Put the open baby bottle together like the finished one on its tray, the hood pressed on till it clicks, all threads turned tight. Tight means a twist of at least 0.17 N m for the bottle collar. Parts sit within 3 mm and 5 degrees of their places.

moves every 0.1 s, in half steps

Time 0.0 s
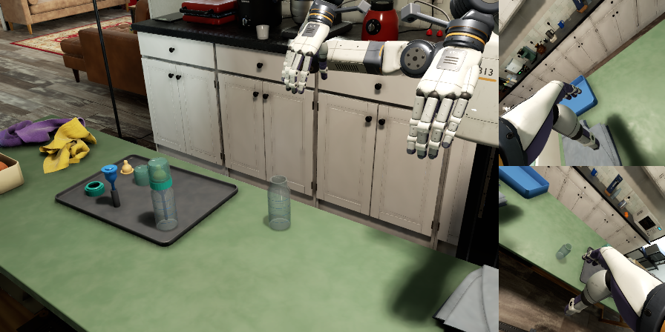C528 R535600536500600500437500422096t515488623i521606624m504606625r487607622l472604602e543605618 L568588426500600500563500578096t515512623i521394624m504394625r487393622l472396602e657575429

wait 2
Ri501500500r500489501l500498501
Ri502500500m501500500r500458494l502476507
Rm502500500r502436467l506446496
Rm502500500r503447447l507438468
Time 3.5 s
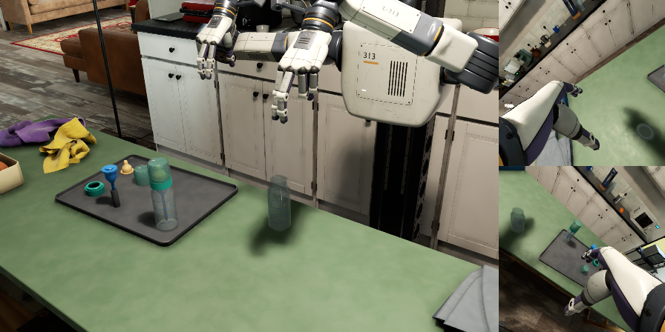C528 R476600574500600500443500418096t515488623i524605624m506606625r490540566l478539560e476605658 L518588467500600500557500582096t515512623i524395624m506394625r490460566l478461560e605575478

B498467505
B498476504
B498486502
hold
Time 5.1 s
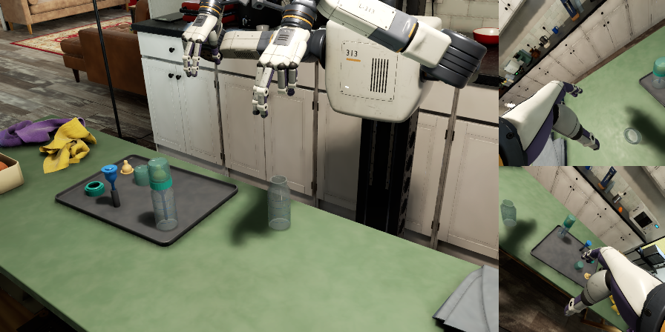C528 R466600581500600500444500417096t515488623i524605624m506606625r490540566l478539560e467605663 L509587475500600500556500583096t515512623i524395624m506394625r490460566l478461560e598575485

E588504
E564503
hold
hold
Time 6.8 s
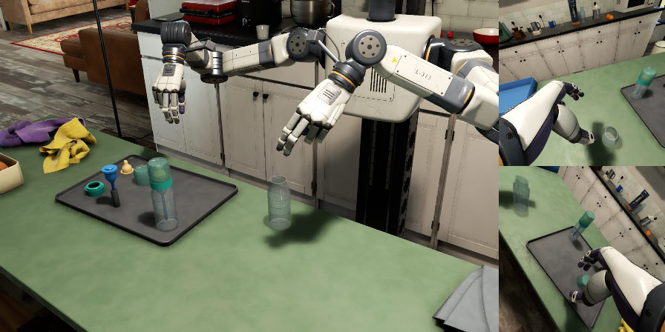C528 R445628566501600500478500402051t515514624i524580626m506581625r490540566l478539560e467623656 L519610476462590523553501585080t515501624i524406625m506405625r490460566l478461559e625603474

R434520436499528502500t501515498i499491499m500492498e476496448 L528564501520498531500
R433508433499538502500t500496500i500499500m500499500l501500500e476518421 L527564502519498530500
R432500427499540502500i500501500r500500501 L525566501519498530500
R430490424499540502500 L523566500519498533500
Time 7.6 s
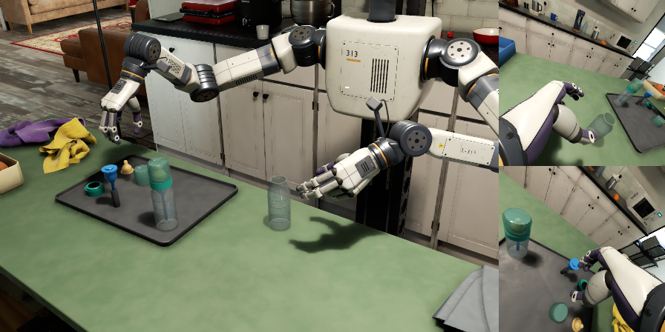C528 R416628534501600500434501425050t515515624i523579625m506579625r490540566l479539559e459623616 L528636478426553542550501586080t515500624i524406625m506405625r490460566l478461559e656634484

R435488427499538502500 L516568505519498530500
R449512445499528502500 L510560506515498528500
R466536465499518502500 L505550508514498523500
R480546483 L496538510511498516500
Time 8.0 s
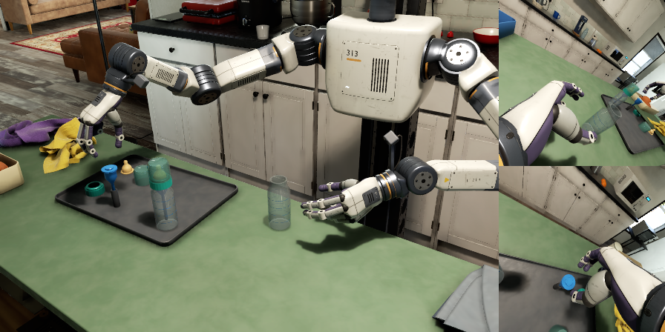C528 R405632521501600500420501440050t515515624i523579625m506579625r490540566l479539559e460620601 L530650480417530547549500587080t515500624i524406625m506405625r490460566l478461559e663643492

R491542495 L490528508507500511500
R498526499 L491516506503500507500
hold
R502498501
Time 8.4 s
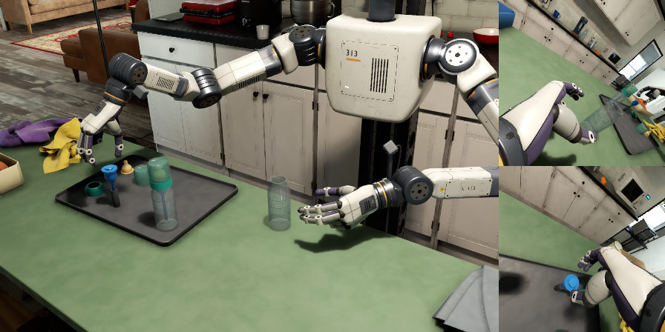C528 R404636521500600500419500441050t515515624i523579625m506579625r490540566l479539559e461622601 L529652481416526547549500587080t515500624i524406625m506405625r490460566l478461559e662647494

hold
R499504502 L496500502
R501518503 L473506514
R503532502 L450514528
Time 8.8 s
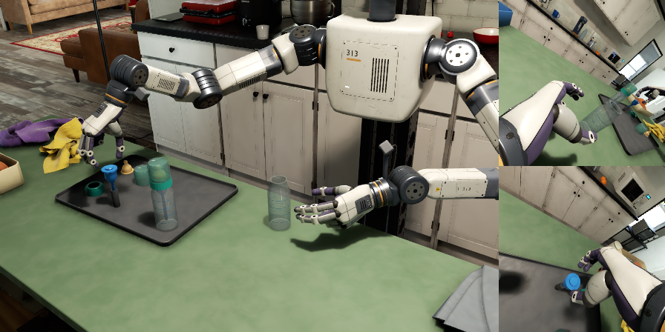C528 R405639522500600500419500441050t515515624i523579625m506579625r490540566l479539559e461623602 L525653483416526547549500587080t515500624i524406625m506405625r490460566l478461559e660649495

R502536501 L436518535
R499532502 L436518535
R499518502 L446516530
L460514522
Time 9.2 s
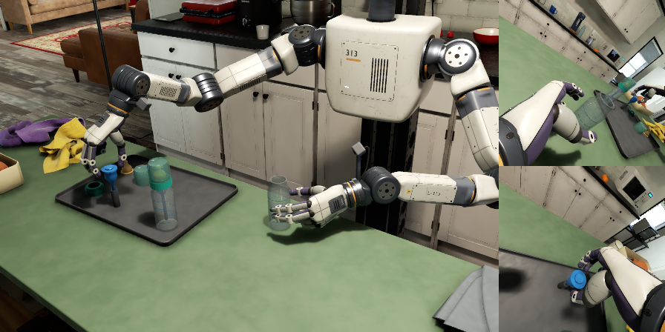C528 R404644522500600500419500441050t515515624i523579625m506579625r490540566l479539559e462626603 L513657490416526547549500587080t515500624i524406625m506405625r490460566l478461559e647660500

L478506512
hold
hold
hold
Rt500505500i500495500m500496500 Lt500493500i500505500m500505500
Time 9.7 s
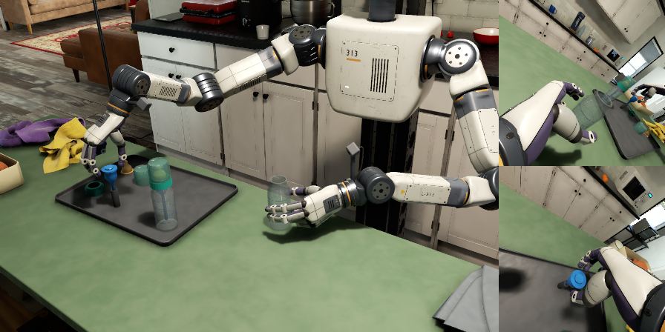C528 R405644522500600500419500441050t515515624i523579625m506579625r490540566l479539559e462626603 L511657491416526547549500587080t515500624i524406625m506406625r490460566l478461559e644661501

hold
Rt500505500i500495500m500496500 Lm500505500
Rt500504500i500495500m500496500 Lt500494500i500505500m500505500
Rt500504500i500495500m500496500 Lt500494500i500505500m500505500
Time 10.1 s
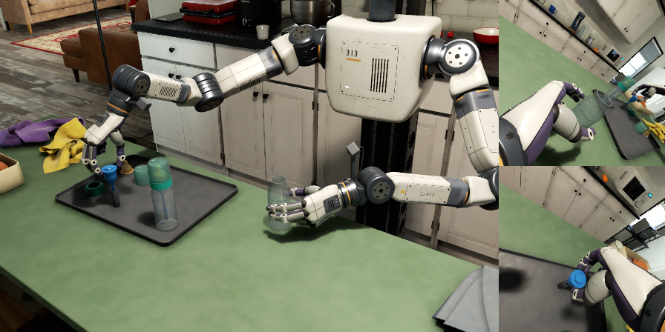C528 R405644522500600500419500441039t515520624i523573625m506574625r490540566l479539559e462626603 L511657491416526547549500587065t515492624i524412625m506412625r490460566l478461559e644661501

Ri500495500m500496500 Li500505500m500505500
Rt500499500i501500500m500496501 Lt500495500i500505500m500505500
Rm500496501 Lt500496500i500505500m500505500
Ri500501500m500495500 Lt500496500i500505500m500505500
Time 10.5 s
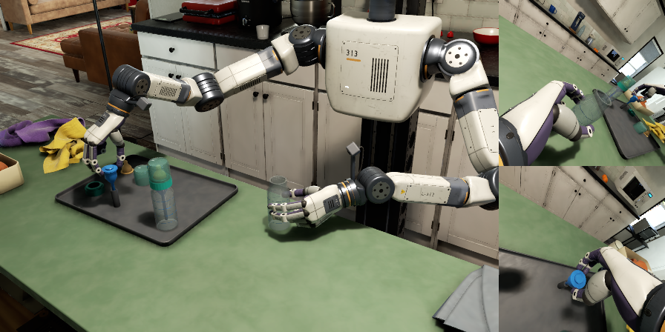C528 R405644522500600500419500441037t515519624i524572626m506570626r490540566l479539559e462626603 L511657491416526547549500587053t515487624i524419625m506418625r490460566l478461559e644661501

Rt500504499i499497499m500499499 Lt500496500i500505500m500505500
Rt500509499i499495499m500499499r500501498l500500499 Lt500496500i500505500m500505500
Rt500508499m500500499r500500497l500500497 Lt499500500i500501500m500501500
Rm500498499 Lt500495500i500501500m500501500r500500499
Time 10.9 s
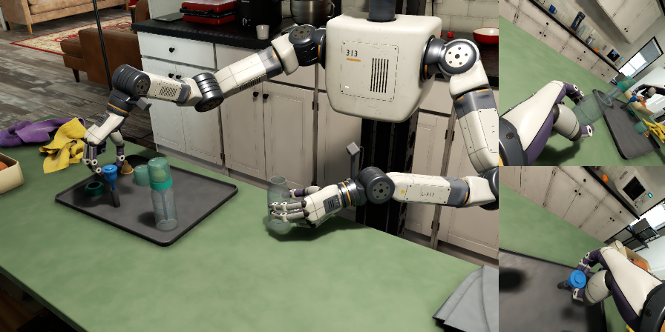C528 R405644522500600500419500441035t515521624i524571625m506570625r490540564l479539558e462626603 L511657491416526547549500587051t515487624i524421626m506421626r490460566l478461559e644661501

Rt501506499m500497499r500500497 Lt500490499i500503499m500503499r500500497l501500498
Rt501507499i500495499m500496499r500500497l501501498 Lt501487499i499505500m500505499
Rl501501498 Lr500500497l501499497
R500490500t501508499r500500497l501501498 Lt501488499i499507500m500507499r500500497
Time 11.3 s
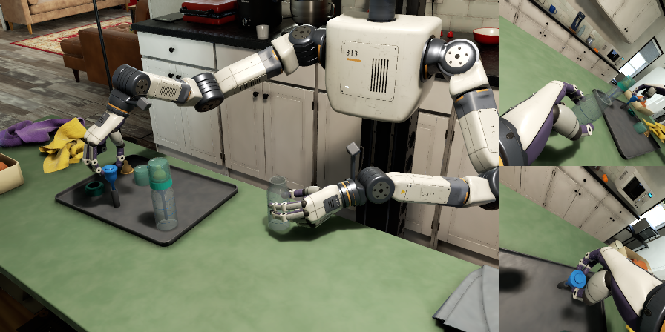C528 R405644522500600500419500441034t515521624i524570625m506569625r490540561l479540555e462626603 L511657491416526547549500587048t515484624i523421626m506421626r490460563l479460557e644661501

R500470500l500500498 Li500507499l501500498
R500446500 Lr500500497l500500498
R502430501r500501498l500500498 Ll500500498
R519424495500498500500
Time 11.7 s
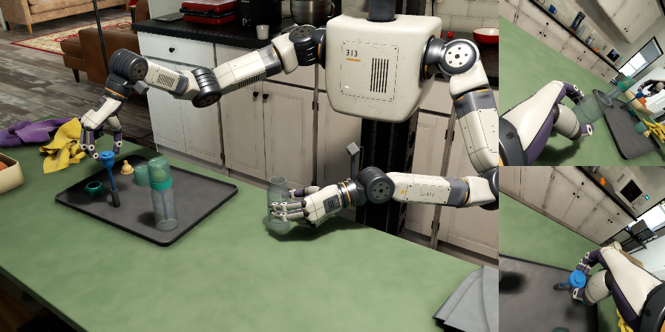C528 R405632522500600500419500441034t515521624i524570625m506569625r490540559l479540553e461622601 L511657491416526547549500587048t515485625i524422625m506422626r490460560l479460554e644661501

R551432487500492500500 Lr500499497l500499498
R577446477500486500500r500501499l500501499
R592458472500484500500i499495499r500501499
R598468471500484500500t501510498l500501499e503498488 Lr500499498l500499498
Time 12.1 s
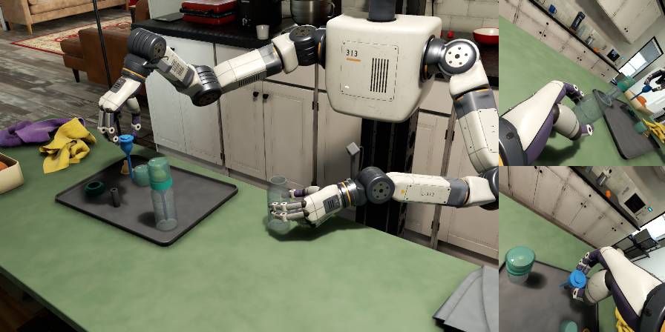C528 R422621517500600499426499433034t515521624i524570625m506569625r490541557l478541552e461620598 L511657491416526547549500587048t515485625i524422625m506422626r490459558l478459553e644661501

R597474473503484499500t501511498i499494499m500496499r499501499
R598474474501484498500
R600476472501484498500r500501499 Lr499499499
R601478471500484500500r500501499
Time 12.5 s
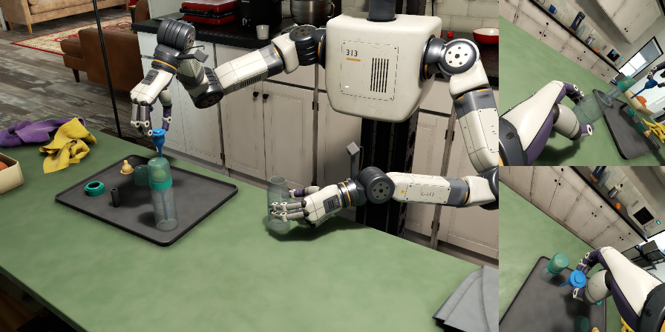C528 R443615511500600500434500425033t515522624i524570625m506569625r490542557l478542551e462620594 L511657491416526547549500587048t515485625i524422625m506422626r490458556l478458551e644661501

R601478471500486500500
R602480472501486498500e513494463
R602480472501484498500e505476473 Le500498496
R600482472500484500500e498460485
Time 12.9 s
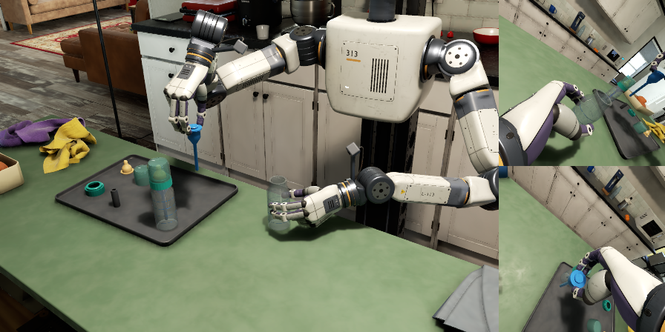C528 R465611505499600500443500418033t515522624i524570625m506569625r490543556l478542551e465617587 L511657491416526547549500587048t515485625i524422625m506422626r489458556l478458551e644661501

R600482472498484499500e498452485
R601486473499484497500e504452474
R601486471501484498500e512460465
R602488469501484498500t501509499e517460461
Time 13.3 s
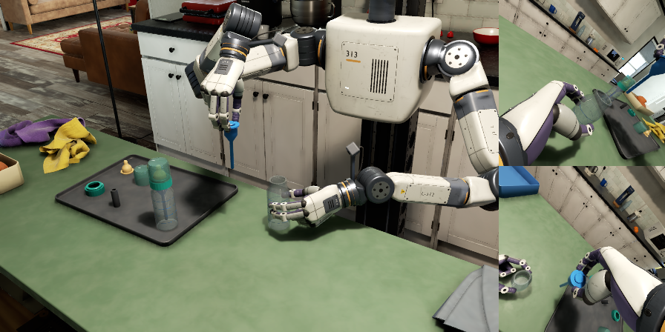C528 R487608498499600500453500412033t515522624i524570625m506569625r490543556l478542551e466608581 L511657491416526547549500587048t516485625i524422625m506422626r489458556l478458551e644662501

R600490472498486499500t501508499i499495499m500497499e519466462
R593494475498486499500t501507499e525478459 Le500498500
R582498478500488500500
R563504482501490498500
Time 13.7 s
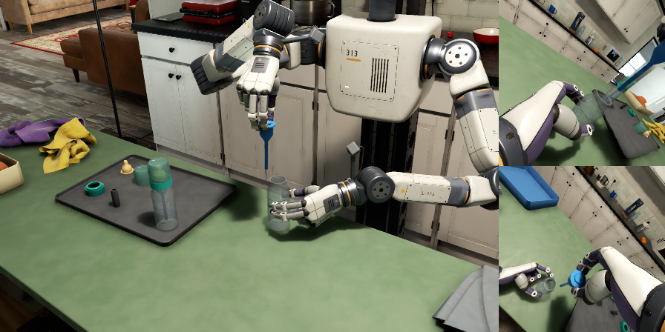C528 R506607493499600500461500408034t515521624i524570625m506569625r490543556l478542551e471602572 L511657491416526547549500587048t516485625i524422625m506422626r489458556l478458551e644661501

R544518490501492498500
R523516493
hold
R501502498
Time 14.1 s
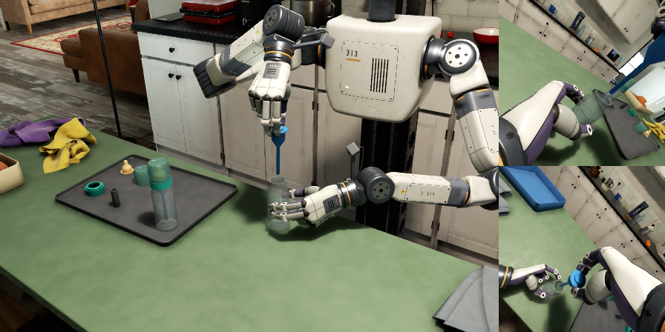C528 R510609492500600500464500407034t515521624i524570625m506569625r490543556l478542551e473604569 L511657491416526547549500587048t516485625i524422625m506422626r489458556l478458551e644661501

L500500500
hold
R498514499
R496538500
R496560500
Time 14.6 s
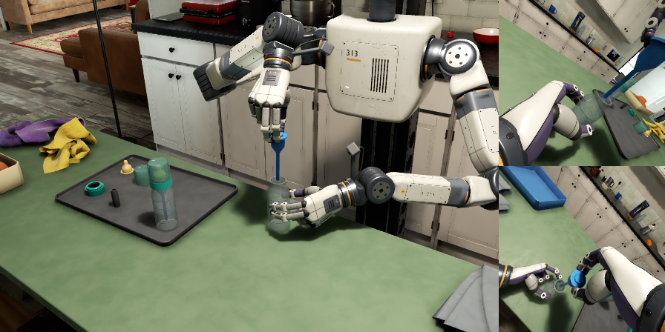C528 R510613492500600500464500407034t515521624i524570625m506569625r490543556l478542551e473606570 L511657491416526547549500587048t516485625i524422625m506422626r489458556l478458551e644661501

R497574501
R498578499
R498574499
R500564500
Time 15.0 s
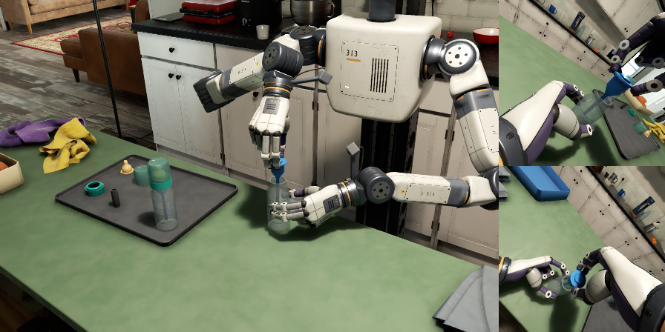C528 R510629491500600500464500407034t515521624i524570625m506569625r490543556l478542551e472616574 L511657491416526547549500587048t516485625i524422625m506422626r489458556l478458551e644661501

R500554500
R500540500e498518511
R500528500e496510510
R500516500e496502507
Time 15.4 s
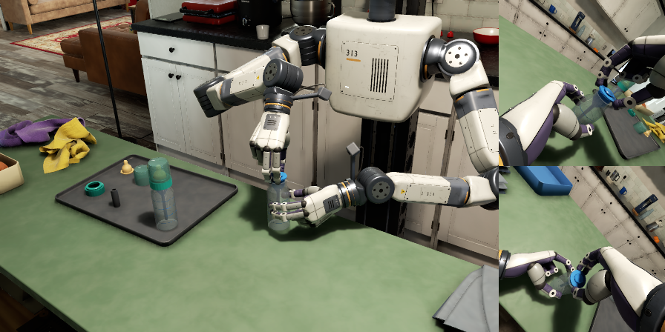C528 R510639491500600500464500407034t515521624i524570625m506569625r490543556l478542551e471620576 L511657491416526547549500587048t516485625i524422625m506422626r489458556l478458551e644661501

Re499502502
R500500500
hold
Rt500508498m500498499
R500500500500498500500t500504500i500498500m500499500
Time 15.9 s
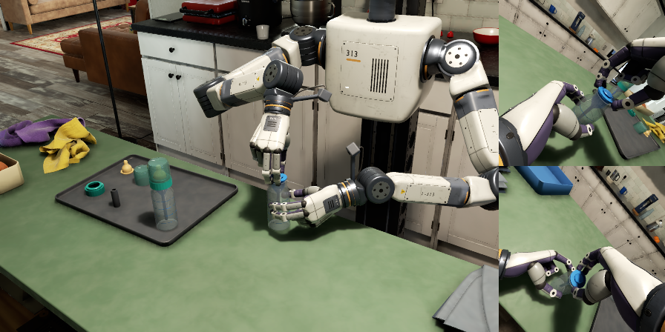C528 R510639491500600500464500407034t515521624i524570625m506569625r490543556l478542551e471621577 L511657491416526547549500587048t516485625i524422625m506422626r489458556l478458551e644661501

R500500500500496500500t500500501i500500501m500500501
Rt500498500i500502500m500502500
R500498500500498500500t500496500i500504500m500504500
R495488504500502500500t500495499i500506499m500507499r500499502l500499501
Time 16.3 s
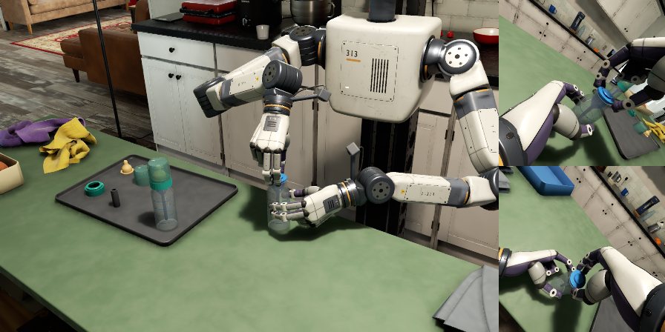C528 R510639492500600500465500406037t515519625i524572626m506570625r490543556l478542551e471621577 L511657491416526547549500587048t516485625i524422625m506422626r489458556l478458551e644661501

R483474513500508500500r500498504l500499504
R463472526500512500500t500499500m500504500r500499503l500499503
R438482544500516500500i500501500r500499506l501499506
R420494557500518500500
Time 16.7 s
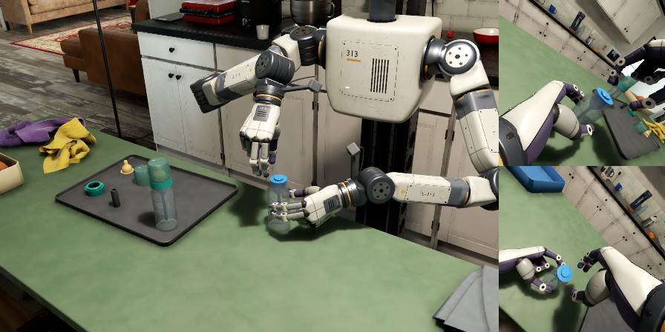C528 R502634497500600500458500409047t515516624i524577625m506577625r490541560l478540555e467619582 L511657491416526547549500587048t516485625i524422625m506422626r489458556l478458551e644661501

R412502563500520500500r500499505
R411506565500520500500r500500502l500500502e466498585
R408508565500520500500r500500502e470494590
R409510564500518500500
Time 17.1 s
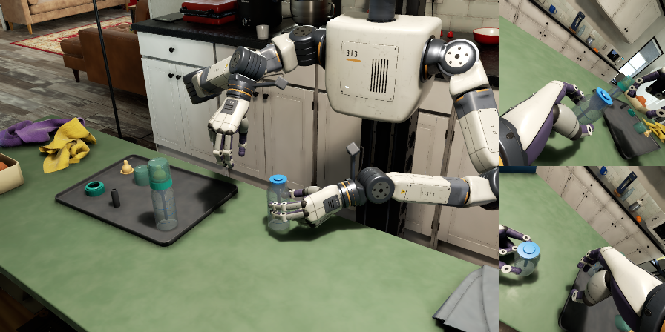C528 R483635511500600500445500416046t515516625i524577625m506577625r490541565l478540559e460619600 L511657491416526547549500587048t516485625i524422625m506422626r489458556l478458551e644661501

R408512565502520501500
R411512565500520500500
R409514564500520500500
R411516565500520500500
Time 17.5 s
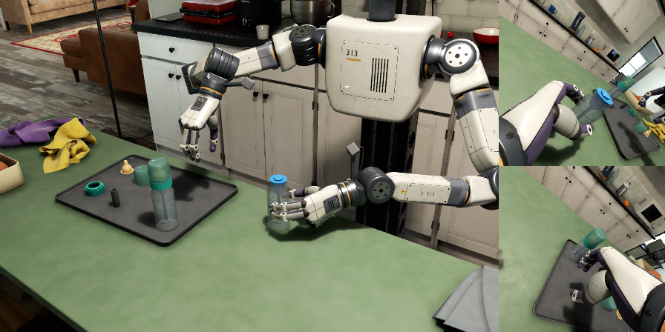C528 R463638525500600500433500425046t515516625i524577625m506577625r490541566l478540559e457618619 L511657491416526547549500587048t516485625i524422625m506422626r489458556l478458551e644661501

R411516565500520500500
R411516565502520501500
R409518564502520501500e504478573
R409520564500520500500
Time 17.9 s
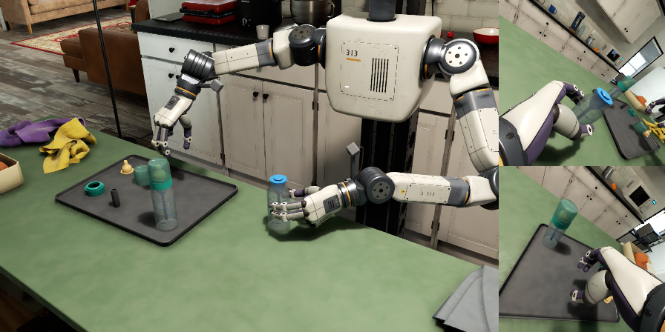C528 R446641537500600500424500435046t515516625i524577625m506577625r490541566l478540559e458615636 L511657491416526547549500587048t516485625i524422625m506422626r489458556l478458551e644661501

R410518562500520500500
R409520564500520500500
R411522565499520502500
R413524564499520502500
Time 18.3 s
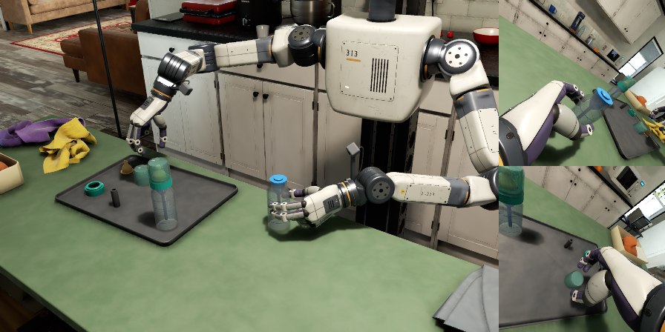C528 R427645551500600500415500447046t515516625i524577625m506577625r490541566l478540559e460611647 L511657491416526547549500587048t516485625i524422625m506422626r489458556l478458551e644661501

R412524563500520500500
R419524555500518500500
R428526552502516501500
R444526541502514501500
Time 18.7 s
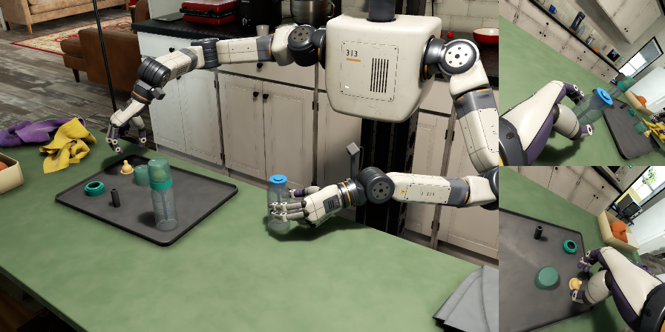C528 R409651564501600500409500459046t515516625i524577625m506577625r490541566l478540559e462609652 L511657491416526547549500587048t516485625i524422625m506422626r489458556l478458551e644661501

R462528528500510500500
R480524513499506502500
R492512505
hold
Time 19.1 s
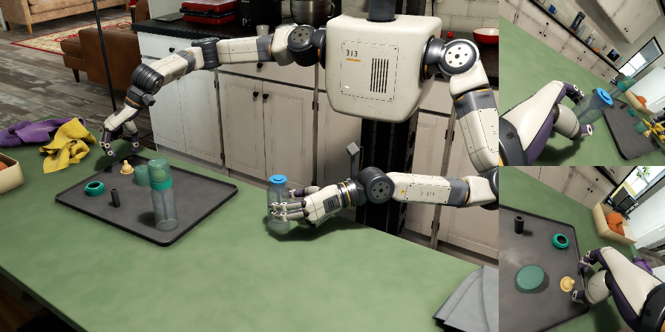C528 R401656569500600500406500465046t515516625i524577625m506577625r490541566l478540559e462610653 L511657491416526547549500587048t516485625i524422625m506422626r489458556l478458551e644661501

hold
hold
hold
R502518501 Lt500484497i499507499m500507498
R502538501 Lt501474494i499512498m500512497r500500501l501501501
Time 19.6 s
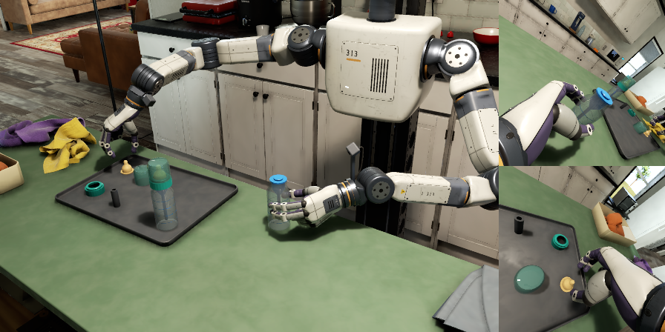C528 R401657569500600500406500465046t515516625i524577625m506577625r490541566l478540559e462610653 L511657491416526547549500587048t516485625i524422625m506422626r489458556l478458551e644661501

R502548501 Lt502467491i498515497m500515495
R500548500 Li498516497r500499500
R500542500 Lt502467491i498517497m499517495l500500499
R500532500
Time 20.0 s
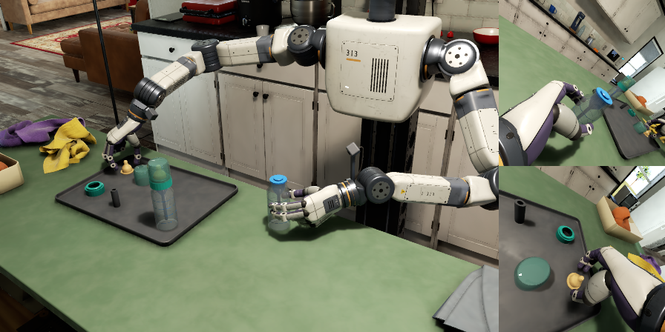C528 R402667569500600500406500465046t515516625i524577625m506577625r490541566l478540559e462612653 L511657491416526547549500587047t515484624i523422625m506422625r490457557l478459552e644661501

R500516500
hold
hold
R500500500
Rt500505500i500495500m500495500
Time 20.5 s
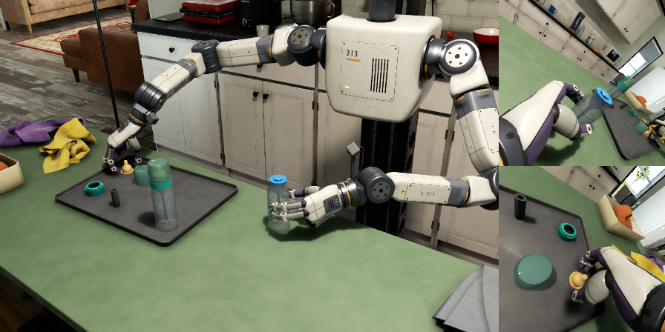C528 R402669569500600500406500465046t515516625i524577625m506577625r490541566l478540559e462612653 L511657491416526547549500587047t515484624i523422625m506422625r490457556l478459551e644661501

hold
Rt500505500m500495500
Rt500505500i500496500m500495500
Rt500505500i500496500m500495500
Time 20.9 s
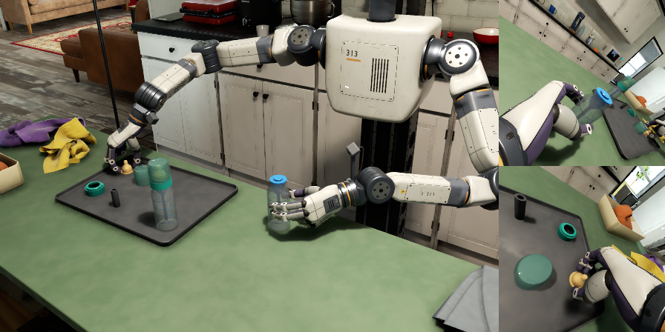C528 R402669569500600500406500465036t515521625i524572625m506571625r490541566l478540559e462612653 L511657491416526547549500587047t515484624i523422625m506422625r490457556l478459551e644661501

Ri500496500m500495500
Rt500505500i500496500m500495500
Rt500505500i500496500m500495500
Rt500505500i500496500m500495500
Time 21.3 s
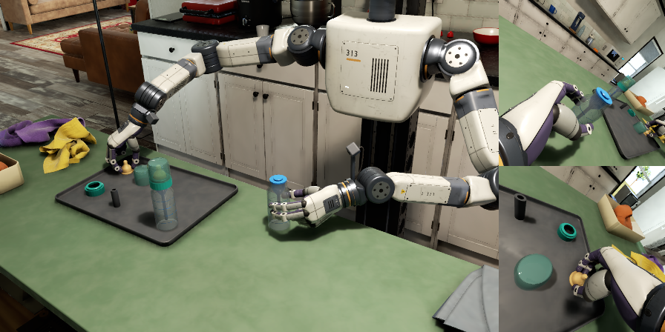C528 R402669569500600500406500465025t515526625i524566625m506566626r490541566l478540559e462612653 L511657491416526547549500587047t515484624i523422625m506422625r490457556l478459551e644661501

Rt500500499i500496500m500500499
Rt500503499i499500500m500499499
Rt500508498i499499499m500497498
Rt501513498i499497499m500494499r500500497l501500498
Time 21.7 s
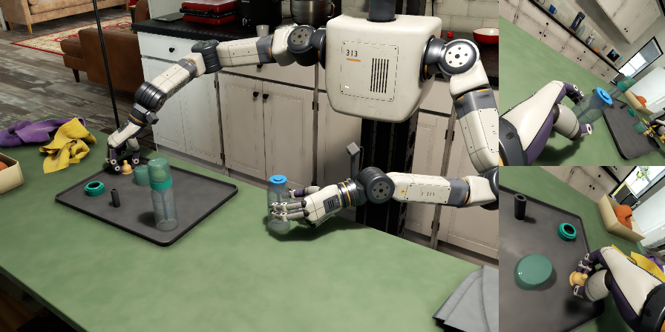C528 R402669569500600500406500465024t515527624i523566625m506566625r490541566l478540559e462612653 L511657491416526547549500587047t515484624i523422625m506422625r490457556l478459551e644661501

Rt501510498m500495499
R500496500r500500497l501500497
R500478500500498500500t500508498m500494498r500500497
R504456498500496500500l500500498
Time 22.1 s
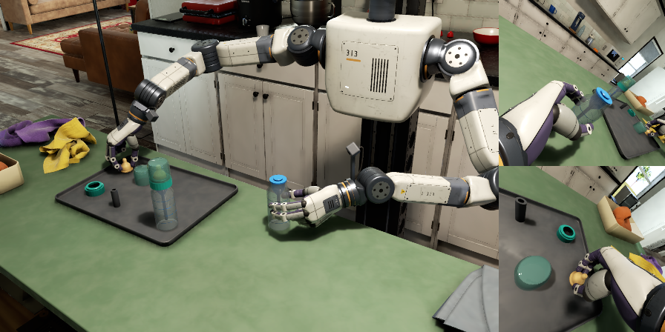C528 R402666569500600500407500464023t515528625i524566625m506565626r490540562l479540556e462612653 L511657491416526547549500587047t515484624i523422625m506422625r490457556l478459551e644661501

R516438489500492500500
R531428477500486500500m500495498r500500497l500500498
R551428463501484498500e496484495
R567432452500482500500t500509498l500501498
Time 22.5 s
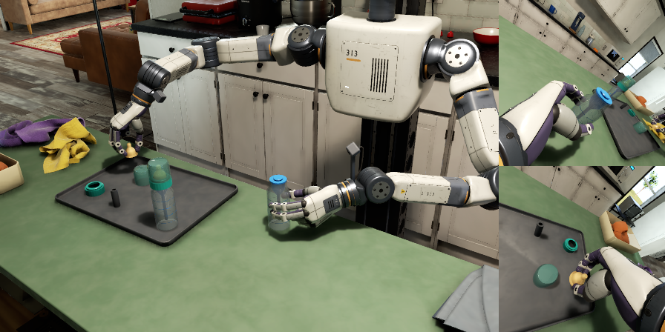C528 R410651564500600500411500455023t515528625i524566625m506565625r490540559l479540554e462609653 L511657491416526547549500587047t515484624i523422625m506422625r490457556l478459551e644661501

R578442442500482500500r500501498l500501498
R582454440501482498500t500510498i500496499m500494498
R585462439501482498500i500495499r500501498l500501498
R586466438500480500500t500512497
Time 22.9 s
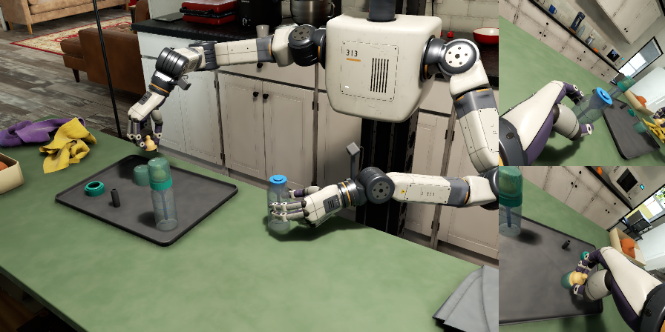C528 R425642552500600500417500445023t515528625i524565625m506565625r490541557l478541552e460610647 L511657491416526547549500587047t515484624i523422625m506422625r490457556l478459551e644661501

R589468435500480500500m500493498r499501499
R588474437500482500500
R589478435499482497500r500502499
R589480435499482497500e492510429
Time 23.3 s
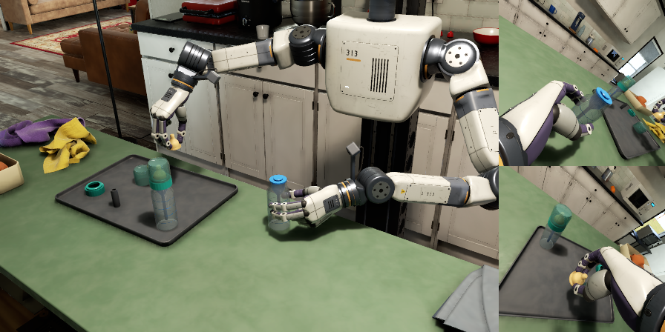C528 R447636537500600500426500432023t515528625i524565625m507565626r490543556l478542551e458614634 L511657491416526547549500587047t515484624i523422625m506422625r490457556l478459551e644661501

R590482434500480500500e494508426
R592484435500480500500e498508419
R592486435501482498500e503510412
R590488434500482500500e506508414
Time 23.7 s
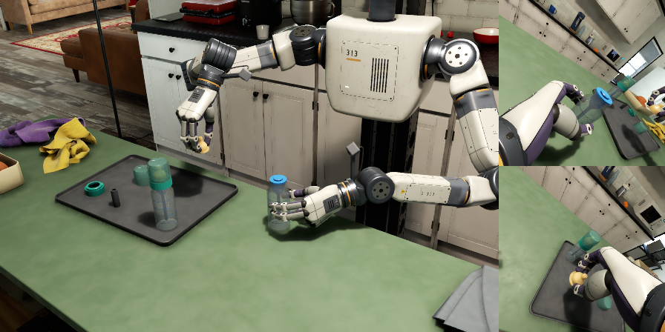C528 R464632524500600500435500424023t515528625i524565625m507565626r490543556l478541551e457616617 L511657491416526547549500587047t515484624i523422625m506422625r490457556l478459551e644661501

R589490435500482500500
R591492436500480500500
R591494436500480500500
R590496434498482499500
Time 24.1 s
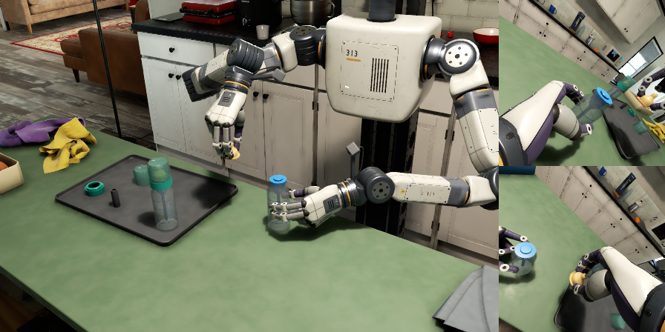C528 R486630509500600500448500414023t515528625i524565625m507565626r490543556l478541551e460617598 L511657491416526547549500587047t515484624i523422625m506422625r490457556l478459551e644661501

R590498434498482499500
R588502437500482500500e532494421
R581506442500484500500
R568508451500486500500
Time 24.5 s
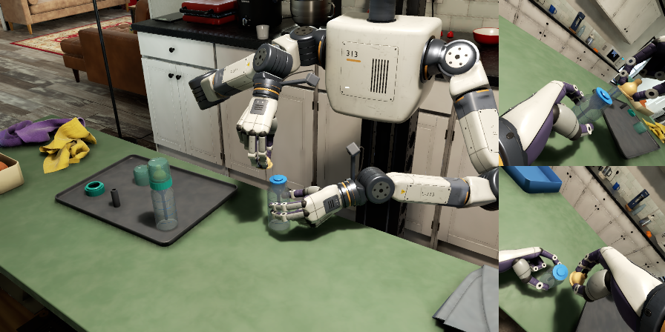C528 R503631497500600500458500409023t515528625i524565625m507565626r490543556l478541551e468617581 L511657491416526547549500587047t515484624i523422625m506422625r490457556l478459551e644661501

R549516467498490499500t502512497m499493497
R531522480498492499500
R514514490
hold
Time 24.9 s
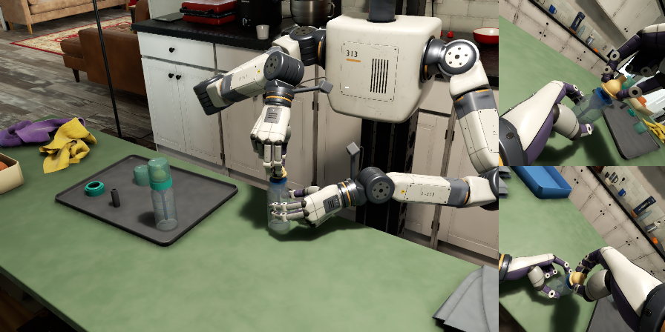C528 R510634491500600500464500407022t516528625i524565625m506565625r490543556l478541551e471618575 L511657491416526547549500587047t515484624i523422625m506422625r490457556l478459551e644661501

hold
hold
R499502502
R498506503
R499508502
